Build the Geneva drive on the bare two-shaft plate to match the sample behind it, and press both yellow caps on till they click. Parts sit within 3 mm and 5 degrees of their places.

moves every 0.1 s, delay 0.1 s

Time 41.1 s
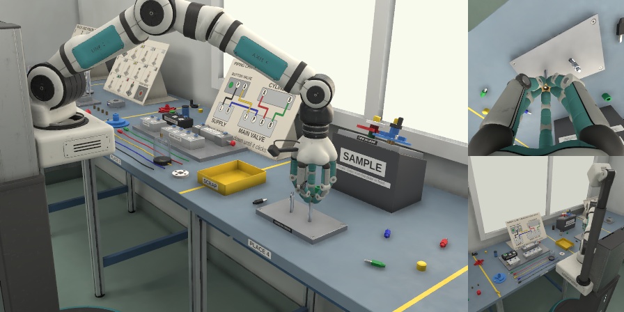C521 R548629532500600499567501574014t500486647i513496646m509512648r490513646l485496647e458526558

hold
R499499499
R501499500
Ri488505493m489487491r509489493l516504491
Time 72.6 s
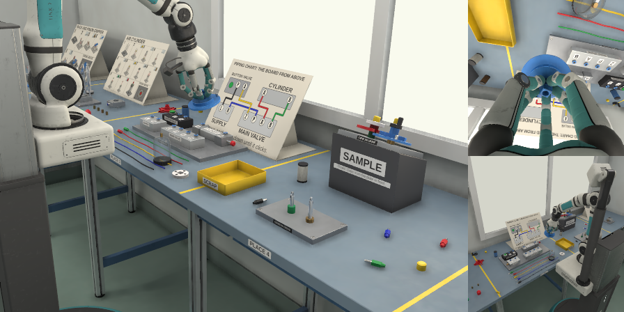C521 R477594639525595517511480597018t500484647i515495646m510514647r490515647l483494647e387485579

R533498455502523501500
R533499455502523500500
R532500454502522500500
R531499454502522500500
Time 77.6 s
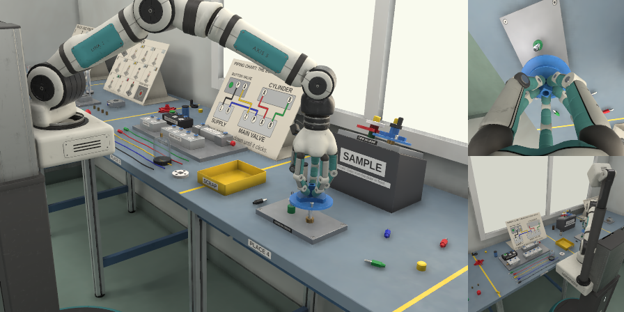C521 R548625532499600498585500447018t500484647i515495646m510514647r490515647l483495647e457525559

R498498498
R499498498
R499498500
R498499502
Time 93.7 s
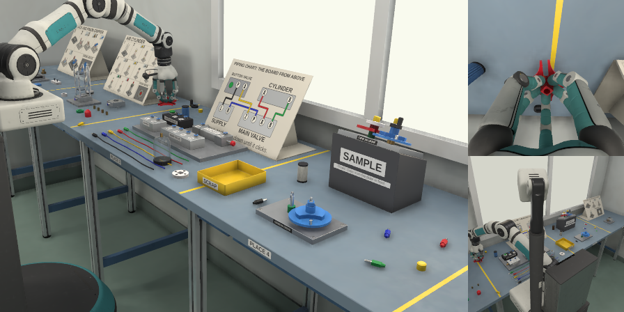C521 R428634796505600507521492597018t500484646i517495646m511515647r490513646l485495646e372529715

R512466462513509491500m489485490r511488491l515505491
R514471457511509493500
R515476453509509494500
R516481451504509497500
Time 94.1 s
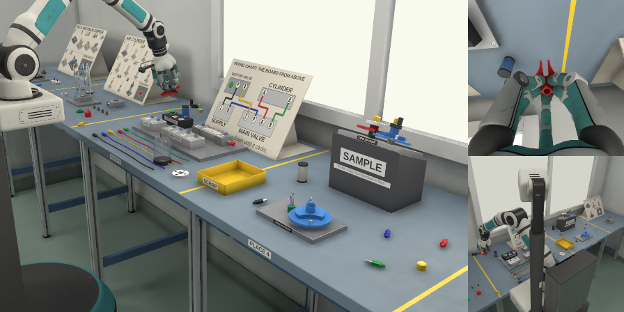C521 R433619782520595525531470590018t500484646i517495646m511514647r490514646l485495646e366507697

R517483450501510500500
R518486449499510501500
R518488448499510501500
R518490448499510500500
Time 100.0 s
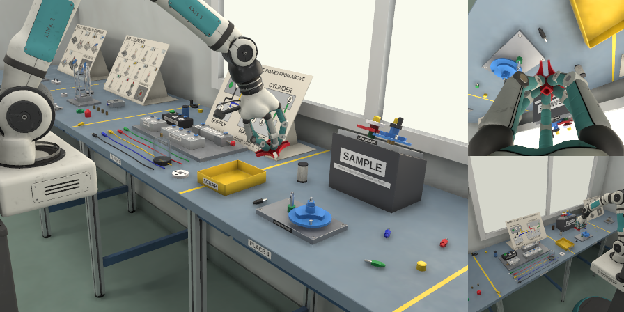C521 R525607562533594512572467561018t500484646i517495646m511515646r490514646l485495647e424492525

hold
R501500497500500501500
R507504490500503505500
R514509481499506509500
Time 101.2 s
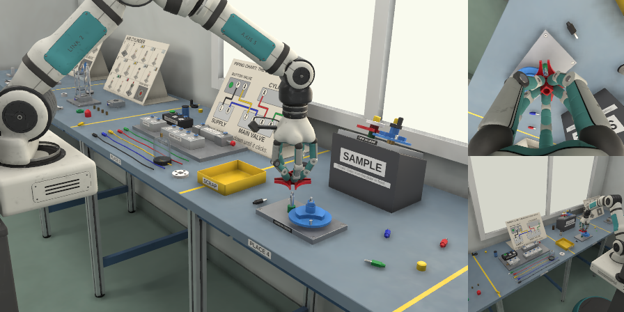C521 R538622544501600501590499544018t500484646i517494646m511514646r490514646l485495647e451509525

R499505499500500500500
Rt501514492i484504491m489486490l513504493
hold
R499499500
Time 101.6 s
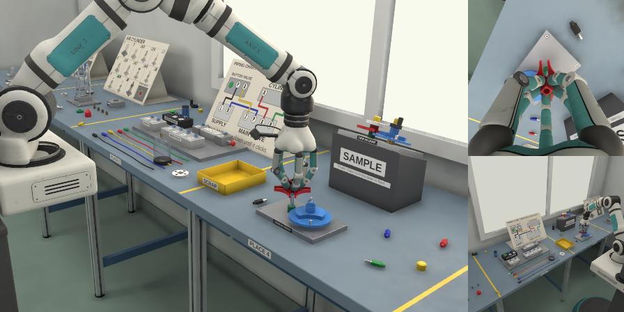C521 R538626544500600500590500543018t500484646i517494646m511514646r490514646l485495647e453511525

hold
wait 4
R499500500500501500500
R500503500499502501500
R500504500498502501500
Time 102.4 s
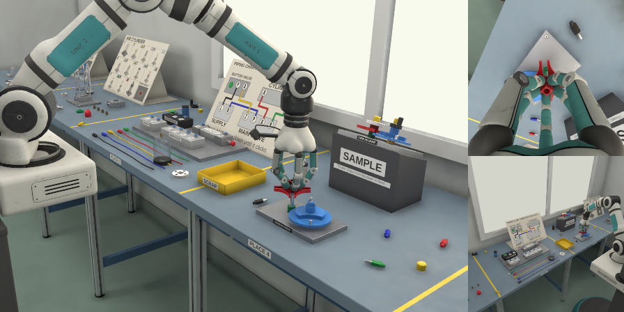C521 R538627544499600500591501542018t500484646i517494646m511514646r490514646l485495647e453511526

R500504500
R500504500
R501504499
R500503499
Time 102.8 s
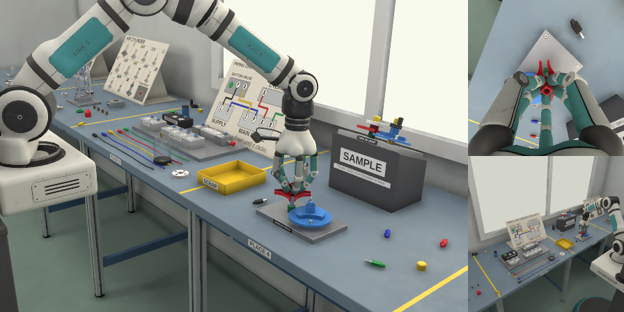C521 R539629544499600498591502541018t500484646i517494646m511514646r490514646l485495647e454513526

R498501500
R496500500t501514492i485505491
hold
R498500499
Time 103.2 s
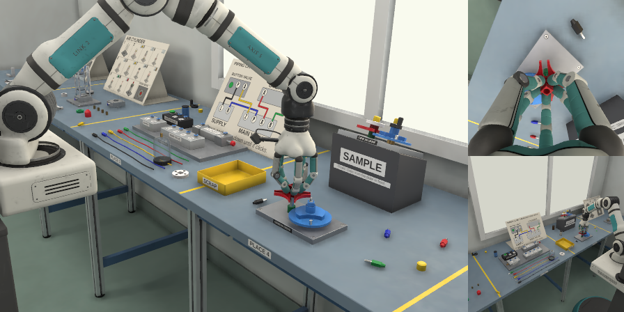C521 R538630544499600498591502541018t500484646i517495646m511514646r490514646l485495647e454513526

R501500498
hold
R499499500
R498500501
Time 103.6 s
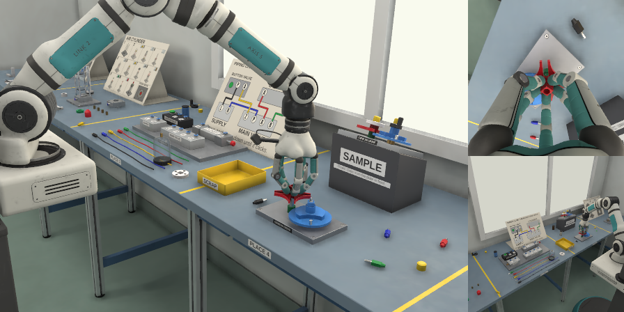C521 R538630544498600498591502541018t500484646i517495646m511514646r490514646l485495647e455514526

R498502501
R499504501
R499505500
R499505500
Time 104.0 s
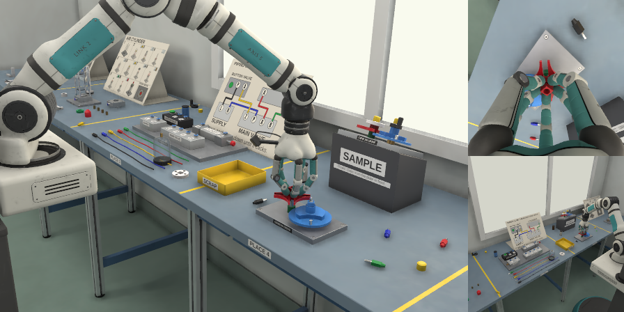C521 R538632544499600498591502541018t500484646i517495646m511514646r490514646l485495647e455514526

R499504500
R499504500
R499505500
R499504500501499500500
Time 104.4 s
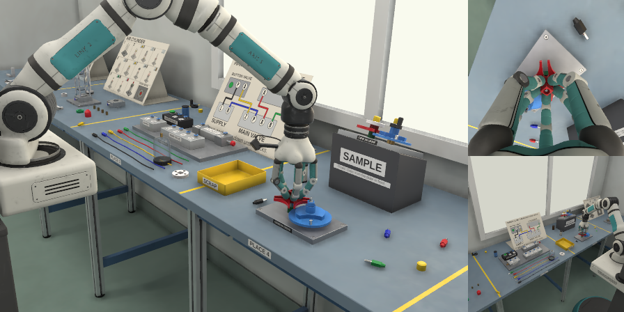C521 R538634544499600498591502541018t500484646i517495646m511514646r490514646l485495647e456515527

R499502500500497500500
R499501500500497500500
R499501501500501500500
R499500500500505500500
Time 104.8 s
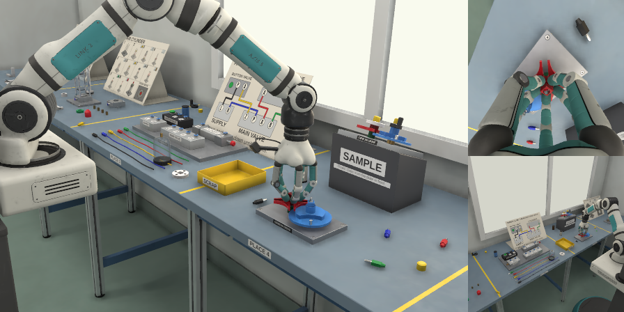C521 R538635544499600499590502544018t500484646i517495646m511515646r490514646l485495647e456516527

R499499500500506500500
R499500500500505500500
R499500500500501500500t501514492i485504491m488487491r512487490l512504493
R499501500501498500500
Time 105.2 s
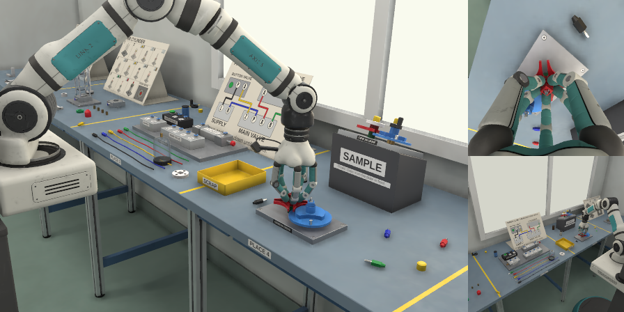C521 R538636544498600498593502537018t500484646i517495646m511514646r490514646l485496647e457516527

R499502500501497500500
R499503500500497500500
hold
hold
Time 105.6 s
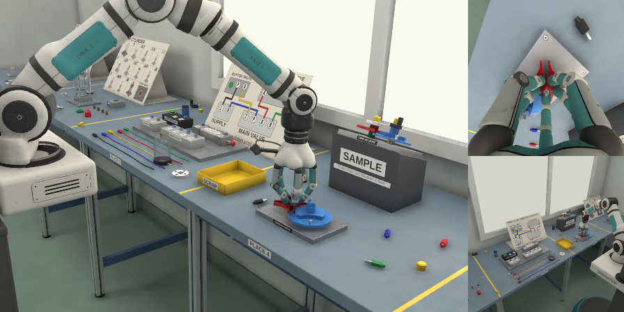C521 R538637544498600499591502541018t500484646i517495646m510515646r490514646l485495647e457516527

hold
Rt501508496i491502496m494492495r507492495l507502497
R499499500t500501500i499500500m499499500r501499500l501500500
Rt500499500i501500500m500501500r500501500l499500500
R499499500m500501500
R499499500t500499499i501500499m500501499r500501499l499500499
Rm501501499
Rt500496499i504498499m503504499r498503499l496499499
Rt500494500i506498500m504504500r497506500l492497499
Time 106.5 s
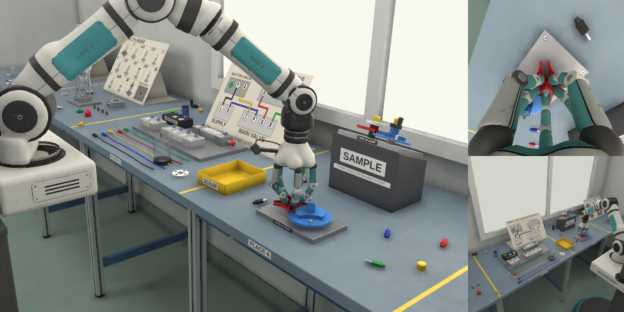C521 R538637544498600499591502541023t500481646i519495646m511517646r488516646l482495647e457516527

Ri504498501m503503501r497505500l494498500
Rr498503501
R499496500t500497501i502499501m501502501r498502501l498499501
R499484500t500494500i505498500m503504500r497504500l495498500
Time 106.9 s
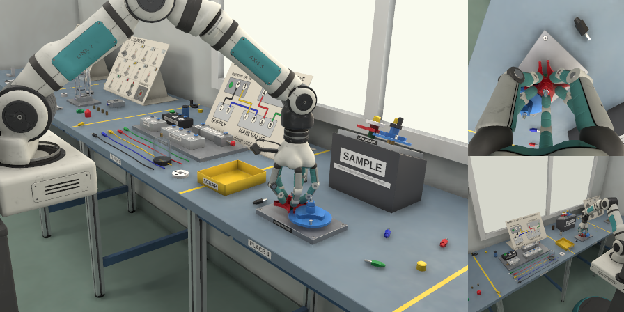C521 R538637544498600499591502541034t500476646i523493646m515520647r485521646l476492646e457516527

R498470500500500499500t500491500i508497500m505507500r495506500l492497500
R491459505502498493500t500490500i511496500m506508500r494508500l490497500
R483456512503496488500t500490500i510497500m506508500r494508500l490497500
R472462521504495485500
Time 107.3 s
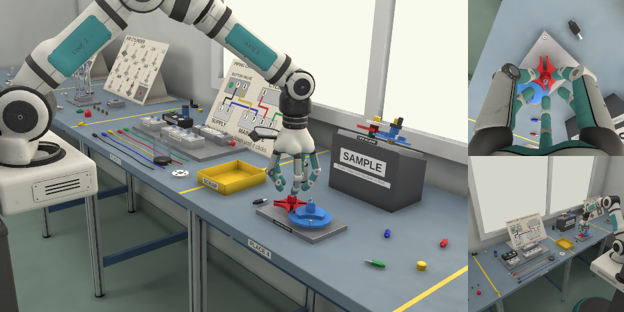C521 R537625545503600500591497542049t500467646i530490646m519526647r481526647l469490646e450509526

R464473528505495484500i504499500
R459482532506495485500
R458488533506495487500
R458493533505495493500
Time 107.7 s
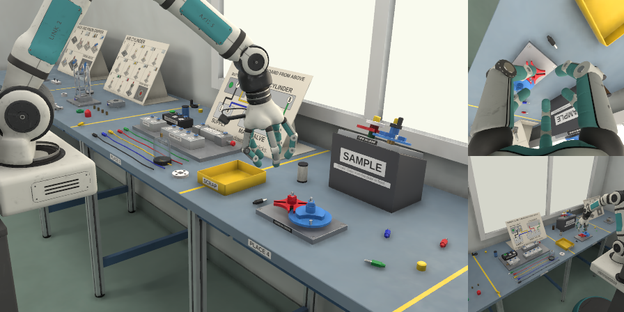C521 R523613557526596508584474547062t500460646i537488646m523531647r477531646l463488646e428494525

R458497533503494499500
R459500534502494501500
R459502534502495502500
R459505533502495503500
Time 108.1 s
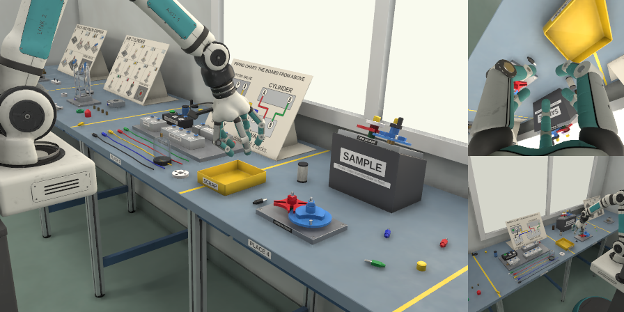C521 R505611572531594515578466552062t500460646i537488646m523532647r477532646l463488646e414489525

R460507533502494503500
R460511533502494503500
R460514532503494504500
R461517531503494504500
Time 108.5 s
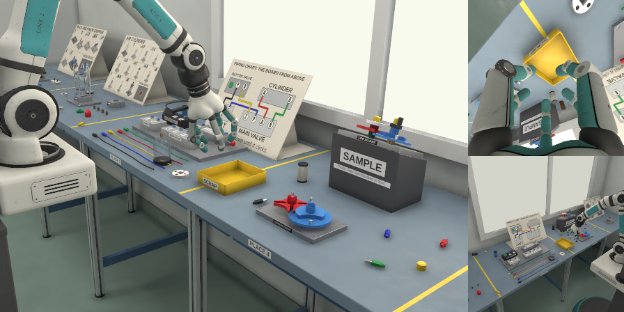C521 R487615587526594520575467558062t500460646i537488646m523532647r477532646l463488646e410488527

R463520531503494503500
R466524529503494502500
R470526525502495502500
R476524518501496501500
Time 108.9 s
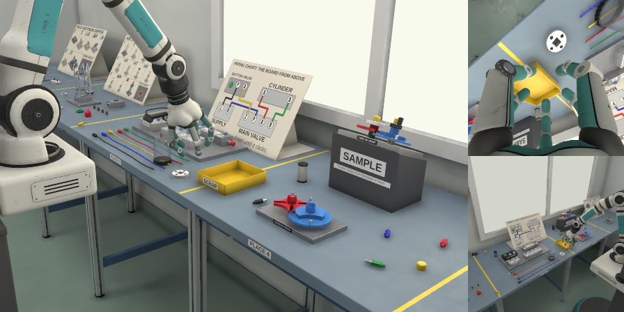C521 R470623601521595525571468563062t500460646i537488646m523532647r477532646l463488646e410490534

R484519512
R492511505
R498503501501499500500
hold
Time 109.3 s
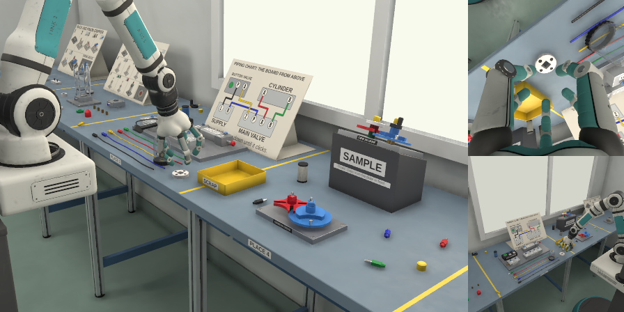C521 R463632607519595526569468565062t500460646i537488646m523532647r477532646l463488646e412492541

hold
hold
R498505503494500504500
R497510507489500508500
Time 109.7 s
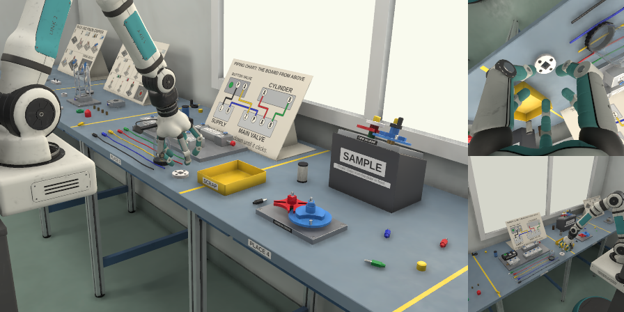C521 R463632607519594527568468566062t500460646i537488646m523532647r477532646l463488646e413493541

R498513508487500510500
R498514506487500510500
R499516504489500508500
R499518502491500506500
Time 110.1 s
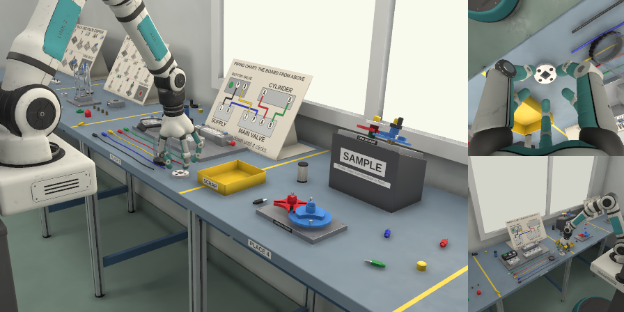C521 R461638610506599509571490570062t500460646i537488646m523532647r477532646l463488646e418498550

R499518500495500504500
R500515499
R500508499
hold
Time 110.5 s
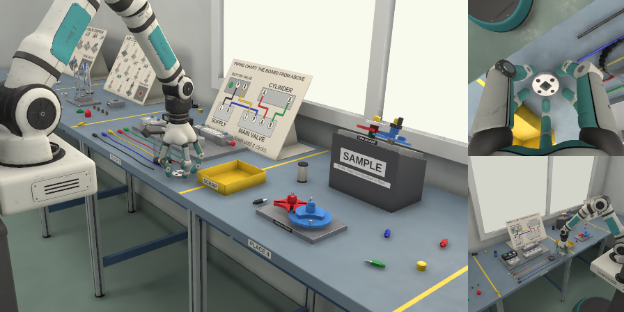C521 R461646611500600500571500570062t500460646i537488646m523532647r477532646l463488646e423505558

hold
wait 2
Rt500503500i497501500m498497500r502497500l503501500
Rt500504500i495501500m497496500r503496500l504501500
Rt500504500m497496500l504501500
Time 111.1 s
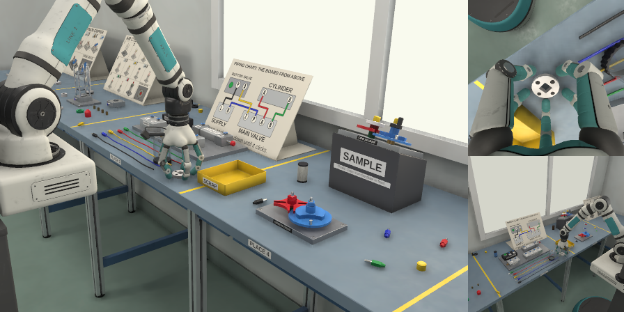C521 R461647611500600500571500570061t500461646i537488646m523531647r477531646l463488646e423505558

Rt500504500i495501500m497496500r503496500l504501500
Rt500504500i496502500m497496500r503496500l504501500
Rt500504500i496502500m497496500r503496500l504501500
Rt500504500i495502500m497495500r503496500l504501500
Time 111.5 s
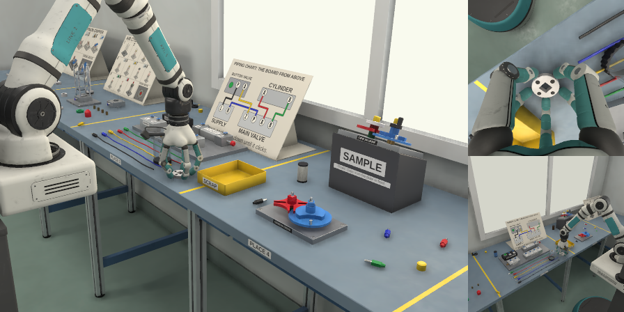C521 R461647611500600500571500570050t500466646i531490647m519526647r481526647l468489646e423505558

Rt500499500i498501500m499499500r500500499l505502500
Rt500503499i495502498m496495497r503495498l505502498
Rt500508497i489503495m493490494r507490495l510503495
Rt500512495i485505493m490486492r510486493l515505493
Rm491487493
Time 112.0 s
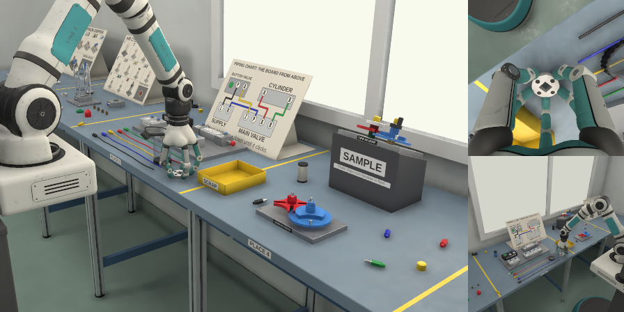C521 R461647611500600500571500570045t500468646i529491647m517524646r482524646l470490647e423505558

Rm491488494r509489494
Rt500510496
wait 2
R501485498501500499500
R502470496503501498500
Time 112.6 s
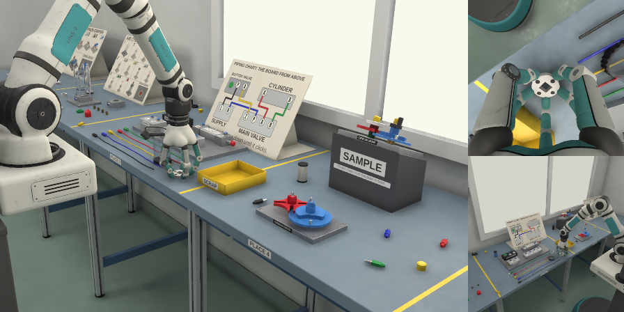C521 R461646611500600500571500570044t500469646i529491646m517524646r482524646l470490646e423505558

R507459491507503495500
R514456485511503492500
R521459479511504490500
R527465474510504489500
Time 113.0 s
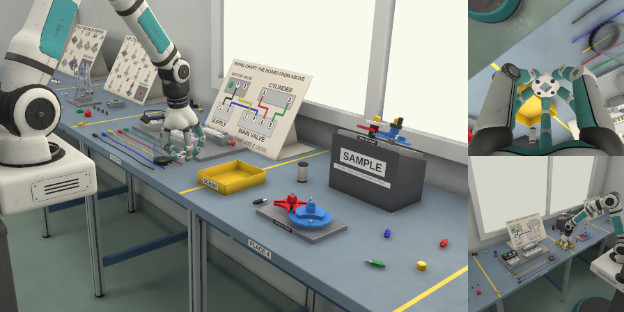C521 R466629607510599513573484566044t500469646i529491646m517524646r482524646l470490646e416495545

R532471471508504490500
R534475468505504492500
R535480467502504495500
R537484466499504497500
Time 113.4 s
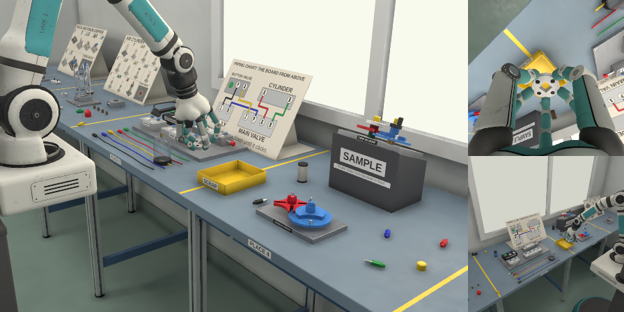C521 R480616594523595522574468559044t500469646i529491646m517524646r482524646l470490646e410489531

R539488466498505497500
R539490466498505497500
R538493465498504498500
R538495465498504498500
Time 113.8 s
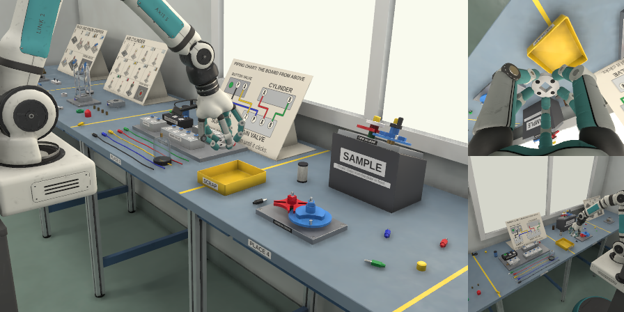C521 R497611580528594518576466555044t500469646i529491646m517524646r482524646l470490646e412489526

R539498465498505498500
R539500465497505498500
R539503465496504502500
R539505466495504506500
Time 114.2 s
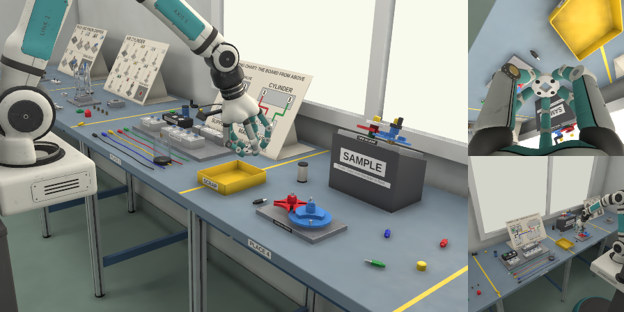C521 R515611565530594513579467551044t500469646i529491646m517524646r482524646l470490646e419491525

R540509467495504510500
R539512468494504513500
R535518470495504514500
R529524474496504513500
